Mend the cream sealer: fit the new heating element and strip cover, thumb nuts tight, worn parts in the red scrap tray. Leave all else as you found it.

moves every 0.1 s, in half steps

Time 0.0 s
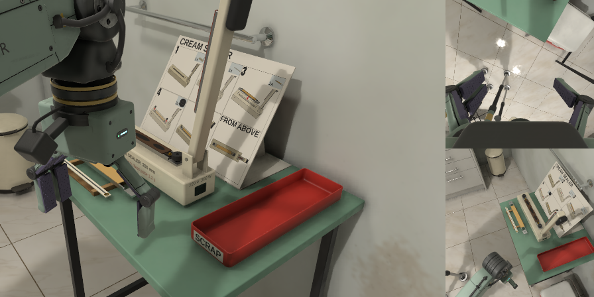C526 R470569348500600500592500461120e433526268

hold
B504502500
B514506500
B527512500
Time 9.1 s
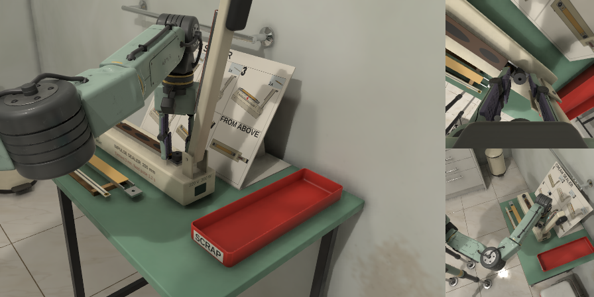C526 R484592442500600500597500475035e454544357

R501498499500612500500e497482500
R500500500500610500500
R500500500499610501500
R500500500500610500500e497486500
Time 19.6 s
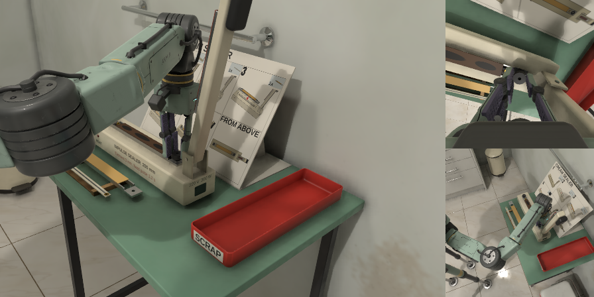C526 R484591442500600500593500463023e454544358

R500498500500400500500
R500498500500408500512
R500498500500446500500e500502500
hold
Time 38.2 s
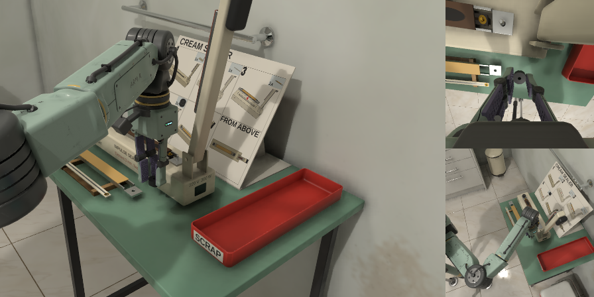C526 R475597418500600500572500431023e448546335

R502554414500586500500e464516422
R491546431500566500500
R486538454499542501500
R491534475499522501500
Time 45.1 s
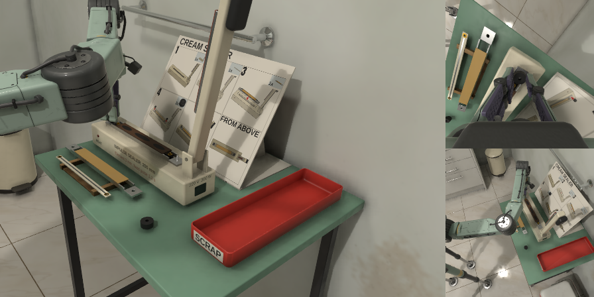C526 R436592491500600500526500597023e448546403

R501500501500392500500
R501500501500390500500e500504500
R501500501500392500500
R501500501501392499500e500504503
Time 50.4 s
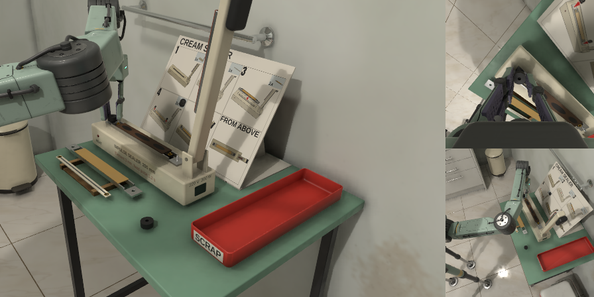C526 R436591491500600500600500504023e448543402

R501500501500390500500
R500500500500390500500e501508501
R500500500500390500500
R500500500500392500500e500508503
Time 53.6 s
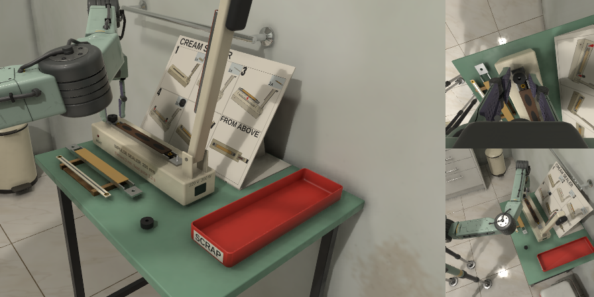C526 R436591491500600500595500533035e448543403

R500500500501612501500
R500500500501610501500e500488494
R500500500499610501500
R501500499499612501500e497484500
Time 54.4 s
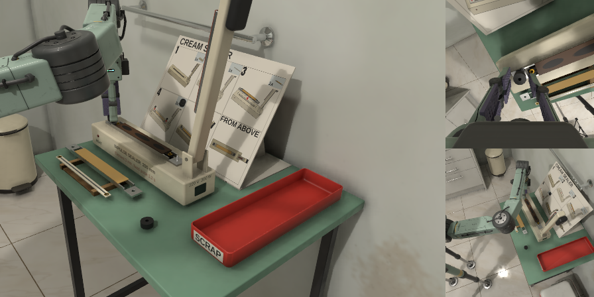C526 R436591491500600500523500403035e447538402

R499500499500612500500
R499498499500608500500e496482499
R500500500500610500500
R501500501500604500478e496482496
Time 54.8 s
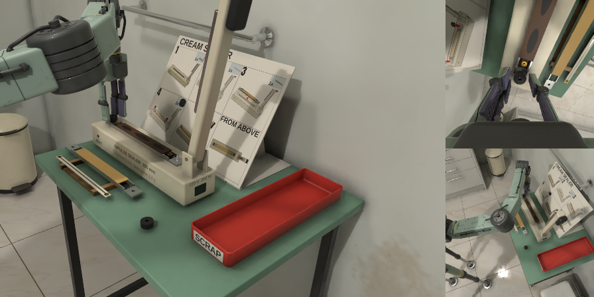C526 R436591491500600500453500412035e446534401

R500500500500570500500
R500500500500522500500
R500500500501462501500
R501498501501414501500e504514498
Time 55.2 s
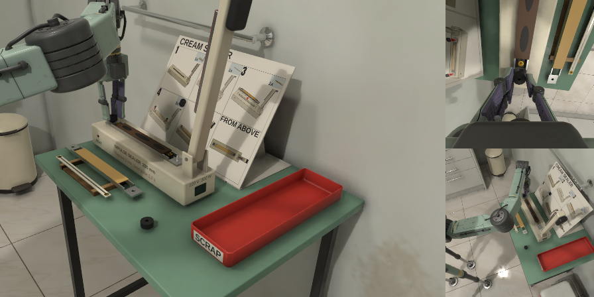C526 R436591491499600500444500417024e446533401

R501498501501392499500
R501498501501386499500e504516501
R501498501500388500500
R501498501500388500500e504516501
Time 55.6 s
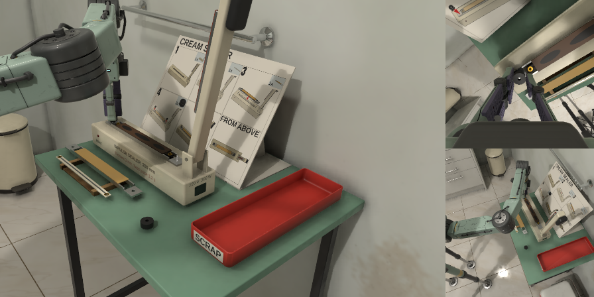C526 R436591491500600500525500403023e447537402

R501498501500390500500
R501498501500392500500e503516500
R500498500500392500500e501510501
R500498500500388500500
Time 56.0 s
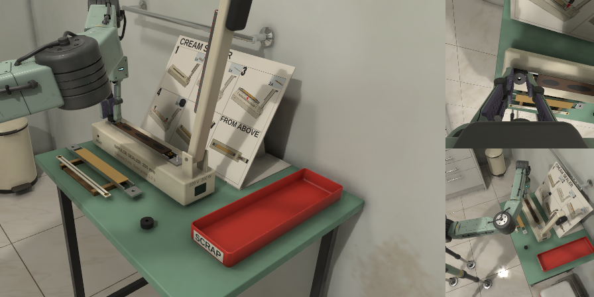C526 R436591491500600500583500444023e448540402

R500498500500390500500e501510501
R500498500500388500500
R500498500500392500500e501512501
R500498500500392500500
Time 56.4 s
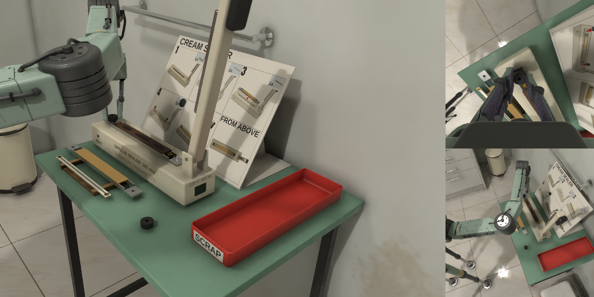C526 R436591491500600500594500534023e448543402

R500498500500392500500e501508499
R500498500500388500500
R500498500500388500500e500506503
R501498499500390500500
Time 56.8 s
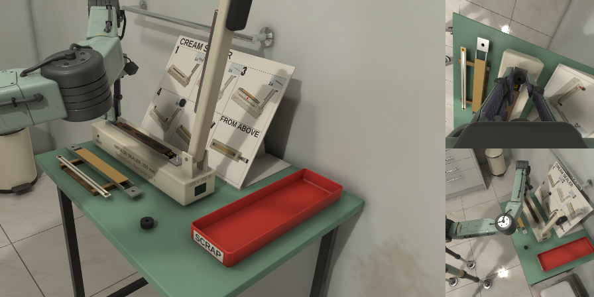C526 R436591491500600500547500588023e448545403

R501498499500390500500e500504503
R503498500500392500500
R503498500500390500500e500508503
R503498500501390499500
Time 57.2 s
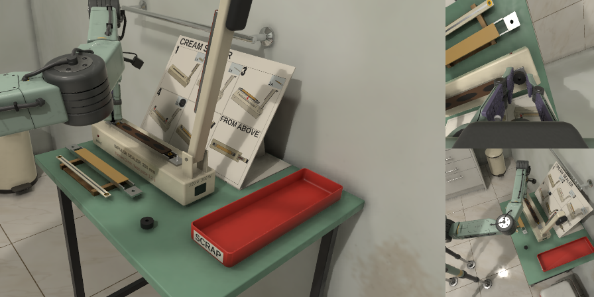C526 R436591491499600500457500590023e448547403

R503498500501392499500e500504503
R503498500501388499500
R503498500501392499500e500502503
R503498500500398500512
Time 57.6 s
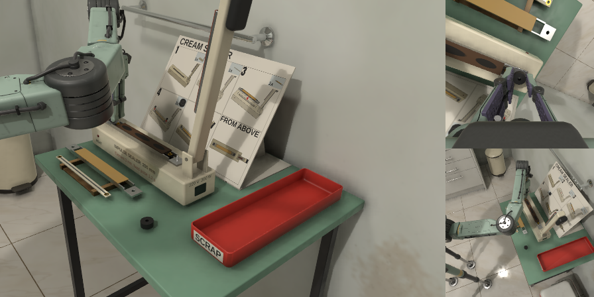C526 R436591491500600500404500529023e448549404

R501498501500434500500
hold
R500500500
hold
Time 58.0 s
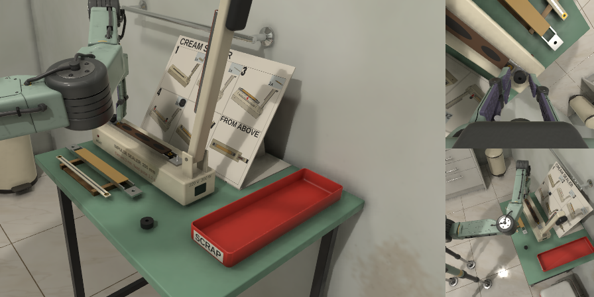C526 R436591491500600500401500510035e448549404

hold
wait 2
R500500500500538500500e500490497
R500500500500580500500
R500500500500598500500
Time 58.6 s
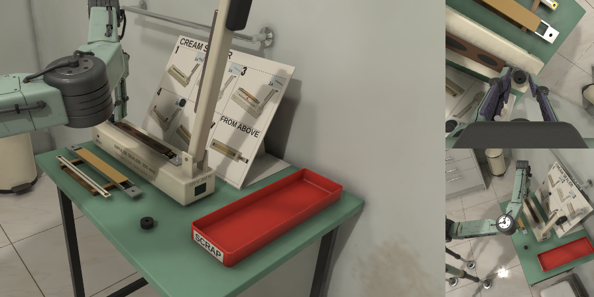C526 R436591491500600500408500539035e448548404

R500500500500602500500e500494497
R501500501500604500500
R500500500500602500500e500492497
R500500500500602500500
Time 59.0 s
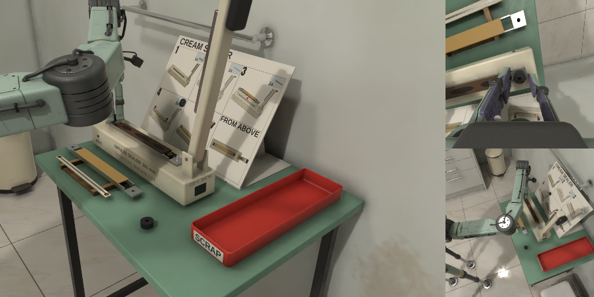C526 R436591491500600500462500592035e448547403

R500500500500604500500e500490497
R500500500500606500500
R500500500500606500500e499490501
R500500500500604500500
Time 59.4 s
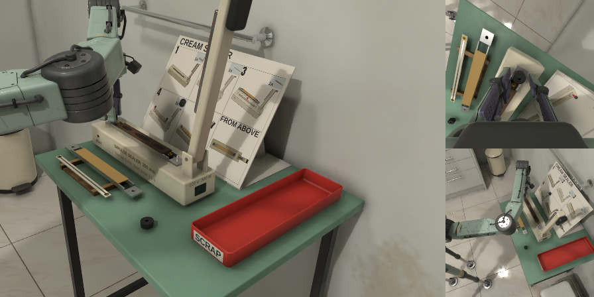C526 R436591491500600500530500595035e448545403

R500500500500602500500e499490501
R500500500500602500500
R501500499500606500500e499486499
R501500499500604500500
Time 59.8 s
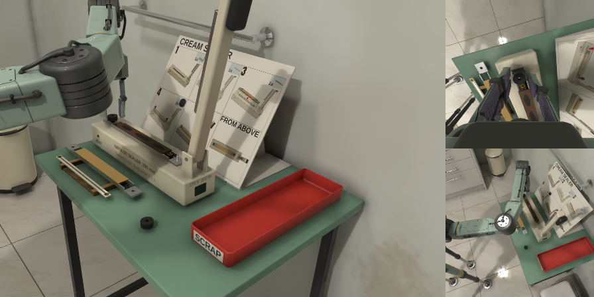C526 R436591491500600500593500537035e448543403

R500498500500604500500
R500500500500602500500e499488499
R500500500500606500500
R500500500500606500500e497482497
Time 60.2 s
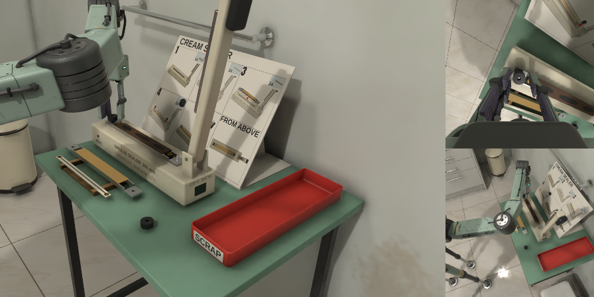C526 R436591491500600500591500459035e448541402

R500500500500602500500
R500500500500602500500
R500500500501604501500e498486496
R500500500501606501500
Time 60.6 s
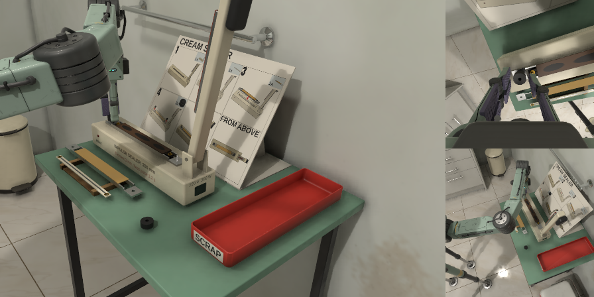C526 R436591491500600500536500407035e447538402

R499498499500602500500e497484497
R500500500500602500500
R500500500500598500478e496484499
R500500500500564500500
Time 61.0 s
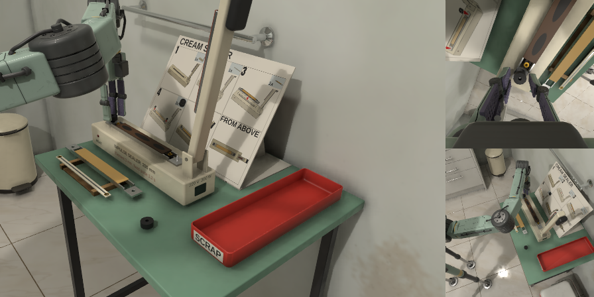C526 R436591491500600500462500408035e447535401

R500500500500524500500
R500500500500464500500
R501500501500418500500e503512500
R501500501500400500500
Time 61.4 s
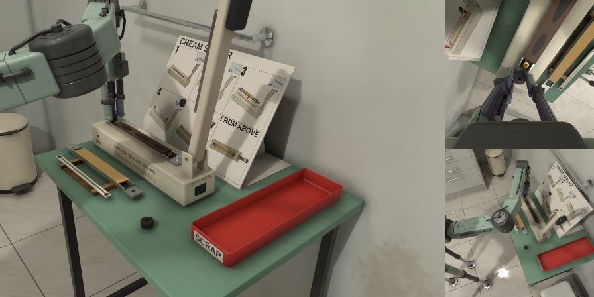C526 R436591491500600500471500404024e447536401

R501500501500396500500e503514503
R501500501500394500500
R501500501500394500500e503514500
R501500501500396500500
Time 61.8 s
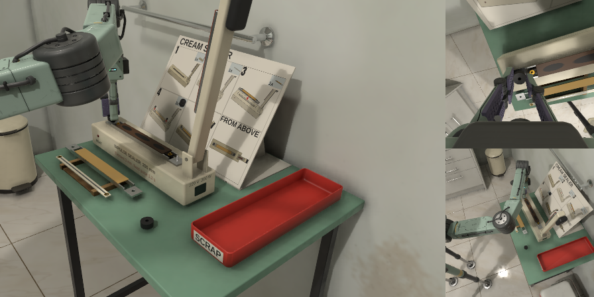C526 R436591491500600500555500416023e447539402

R501500501500396500500e503514500
R501500501500396500500
R501500501500394500500e501510501
R501500501500398500500
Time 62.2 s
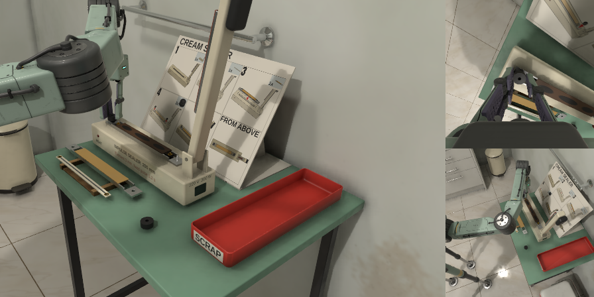C526 R436591491500600500598500480023e448542402

R501500501500396500500e500506503
R501500501500396500500
R501500501500396500500
R501500501500396500500e500506503
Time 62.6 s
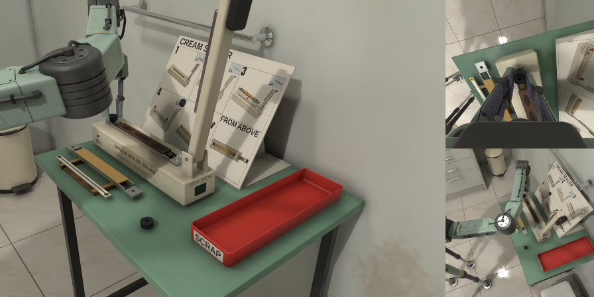C526 R436591491500600500583500556023e448545403

R501500501500396500500
R501500501500396500500
R501500501500396500500e500506503
R501500501500396500500
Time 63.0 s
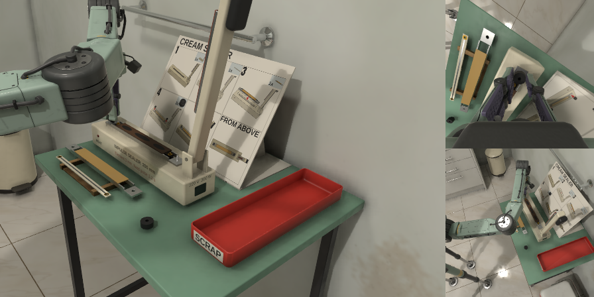C526 R436591491500600500519500598023e448546403

R501500501500396500500e500504500
R501500501501396499500
R501500501501398499500e501508499
R501500501500396500500
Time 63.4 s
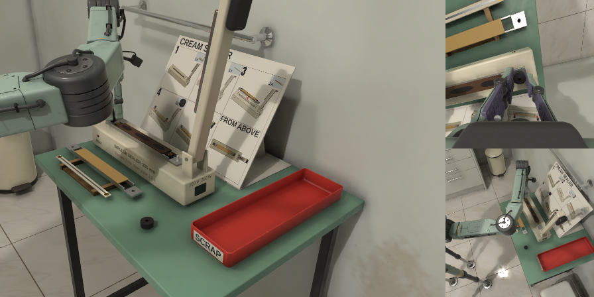C526 R436591491500600500444500583023e448548404

R501500501500394500500e500502500
R501500501500394500500
R501500501501404499512
R501500501501438499500e501502496
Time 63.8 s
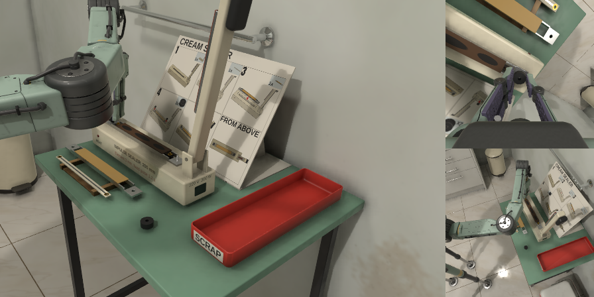C526 R436591491500600500402500520025e448549404

hold
hold
hold
hold
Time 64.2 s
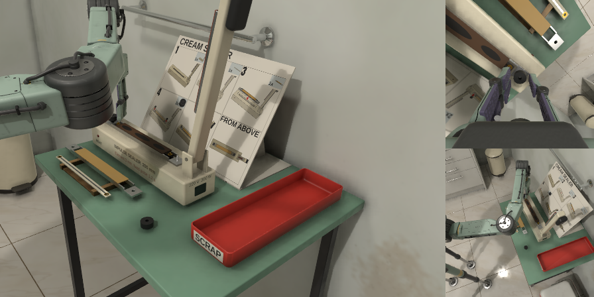C526 R436591491500600500401500511035e448549404

R500500500499542501500
R500500500499584501500e499494501
R500500500500600500500
R501498499501606499500e501494496
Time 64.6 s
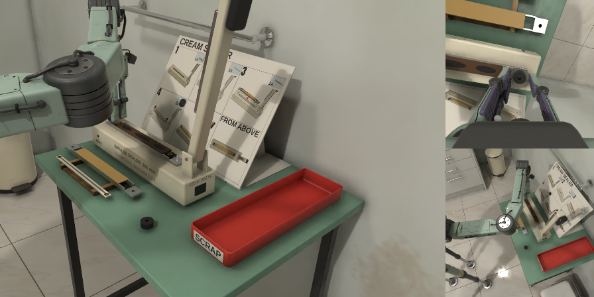C526 R436591491500600500418500558035e448548404

R500500500500610500500
R500500500500612500500e500494497
R499500501500610500500e499488499
R500500500500610500500
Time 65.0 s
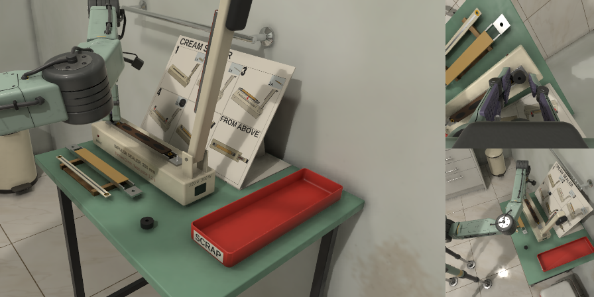C526 R436591491500600500498500600035e448547403

R500500500500612500500e500492497
R500500500500612500500
R500500500500610500500e499488499
R500500500500610500500
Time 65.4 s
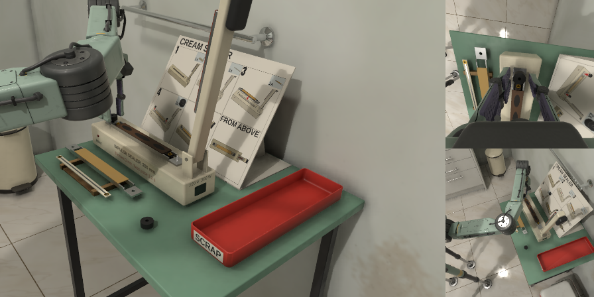C526 R436591491500600500573500569035e448545403

R501500499500612500500e500488494
R501500499500612500500
R500500500500608500500e499488499
R500500500500610500500
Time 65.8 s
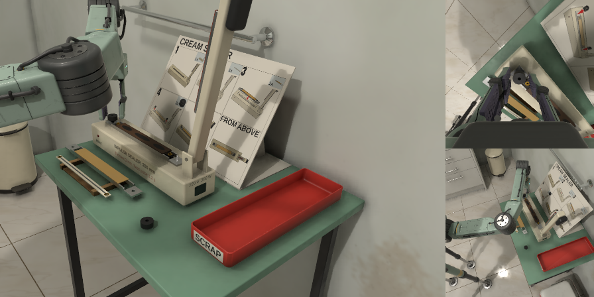C526 R436591491500600500600500492035e448543402

R500498500500612500500e498486496
R500500500500610500500
R500500500500612500500e497486497
R500500500501610501500
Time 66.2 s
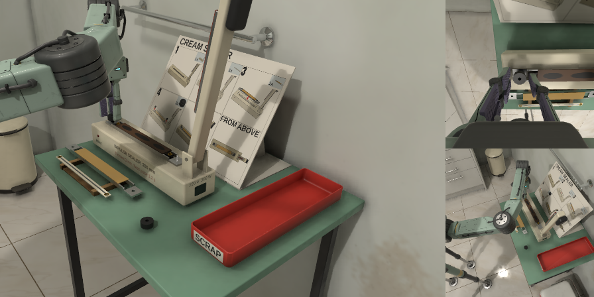C526 R436591491500600500560500420035e448540402

R500500500500610500500e497482494
R500500500500610500500
R500500500500612500500e497484497
R500500500500606500465
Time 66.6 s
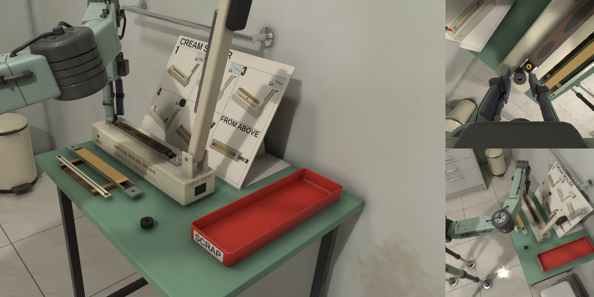C526 R436591491500600500492500400035e447536402

R500498500500568500500
R500500500500522500500
R500500500500462500500e500500497
R500500500501414501500
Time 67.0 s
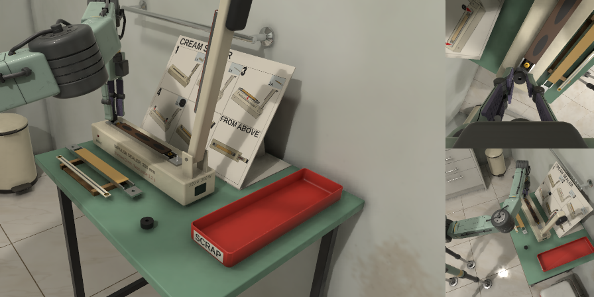C526 R436591491500600500483500401024e447536402

R500500500500394500500e504514498
R500500500500388500500
R500500500500388500500e503514503
R500498500500392500500
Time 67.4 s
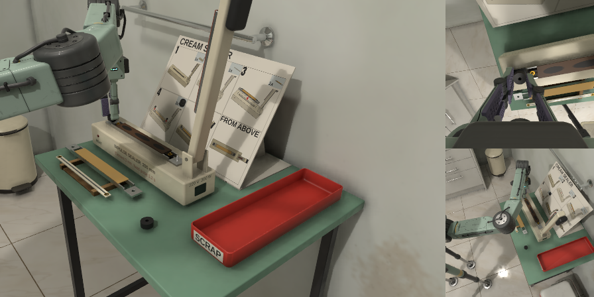C526 R436591491500600500562500421023e447539402

R500498500500390500500e501510501
R501498499500390500500
R501498499500390500500
R503498500500390500500e501510501
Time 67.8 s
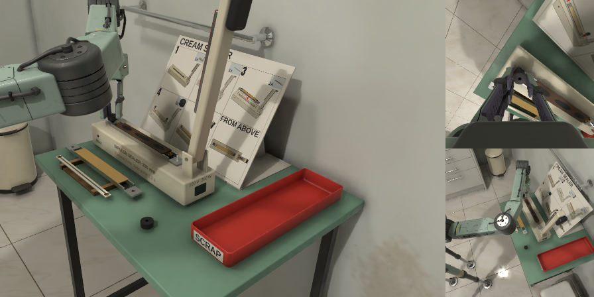C526 R436591491500600500599500483023e448543402

R501498501500392500500
R501498501500392500500e500506503
R501498501500388500500
R503496500501390499500e500508506
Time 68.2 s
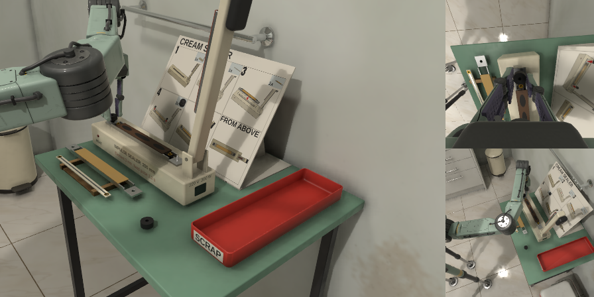C526 R436591491499600500579500561023e448545403

R503496500501390499500
R501496501501390499500e500504503
R501496501501392499500
R501496501501390499500e500506503
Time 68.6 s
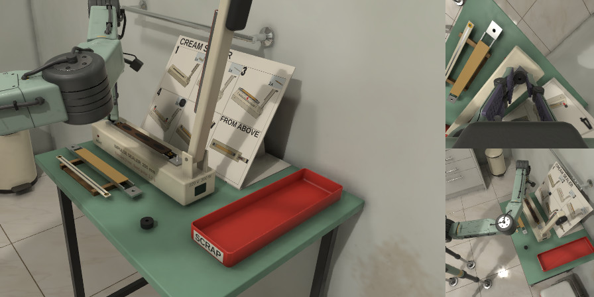C526 R436591491499600500497500600023e448547403

R501496501501388499500
R501496501501390499500e500502500
R501496501501392499500
R501498501500388500500e500504500
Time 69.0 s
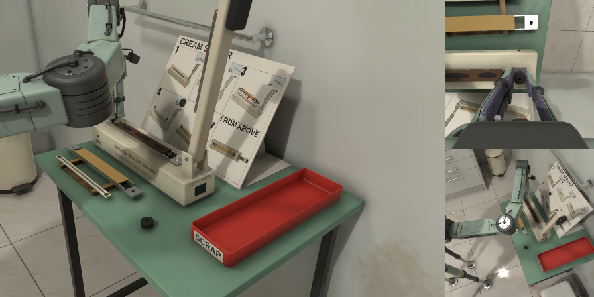C526 R436590491500600500424500565023e448548404

R501500501500388500500
R500500500500398500500e500502500
R500500500501436499500
hold
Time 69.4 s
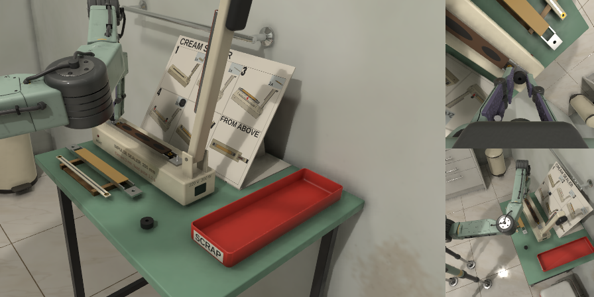C526 R436590491500600500401500511023e448549404

hold
hold
R501484499500504500500
R503472491500512500500e500468489
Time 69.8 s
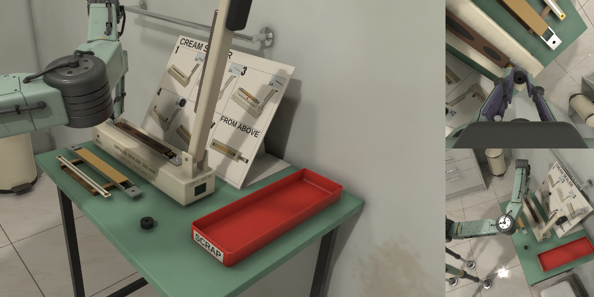C526 R436588491500600500401500513023e448548404

R509474467500530500500e507458463
R516486439500548500500e516472439
R524500416500566503500e523490417
R527510404500576503500e522498403
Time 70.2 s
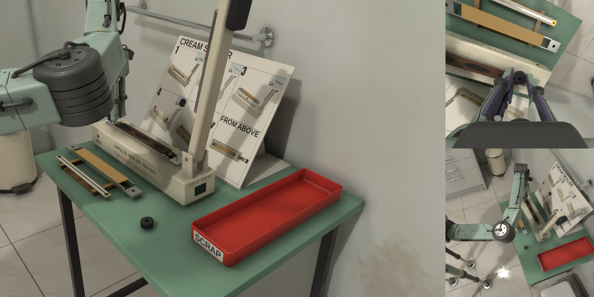C526 R439586479500600501410500544023e452542391

R529516399499582501500e518502396
R528520397499582501500e511502398
R529524396499582501500e505508392
R528524397499582501500e498508394
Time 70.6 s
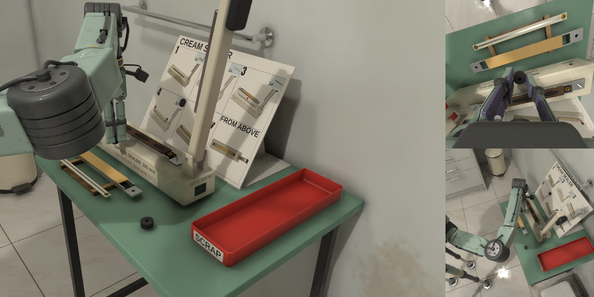C526 R447591454500600501460499592023e454543367

R528526400499582501500e490502400
R529528399499582501500e483502399
R529530399499582501500e477508399
R528532400499580501500e472508405
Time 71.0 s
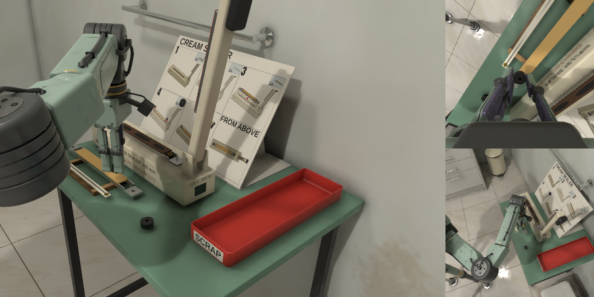C526 R452596434500600501515499599023e451544344

R527534404499578501500e467508412
R524536410499576501500e463508413
R519536430499556501500
R513534457499530499500
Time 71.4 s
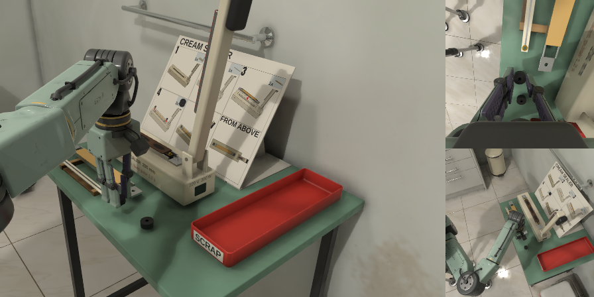C526 R458605414499600501564500577023e443547326

R506532479499514499500
R501524496500504500511
R500514500
hold
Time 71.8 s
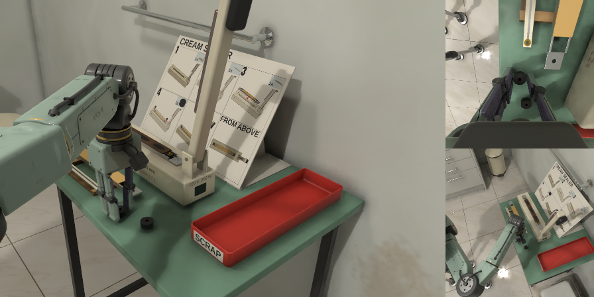C526 R458609413500600500567500574031e443549323

hold
hold
hold
R500484503500512500500
R499470510500528500508
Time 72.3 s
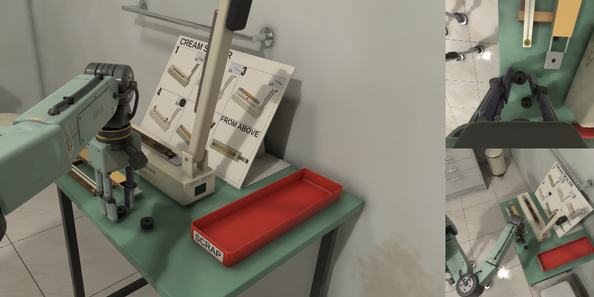C526 R458609413500600500568500573034e443549324

R495464526500552500500e509468525
R491468541500574500500e514460541
R489470553500586500500e517460549
R488474557500588500500e517464555
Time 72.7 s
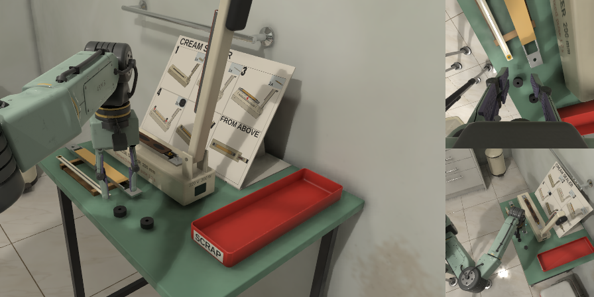C526 R456601421500600500596500528042e445541331

R489476556500588500500e514464555
R488478557500590500500e512464555
R488478557500590500500e509464555
R489480558500590500500e506464555
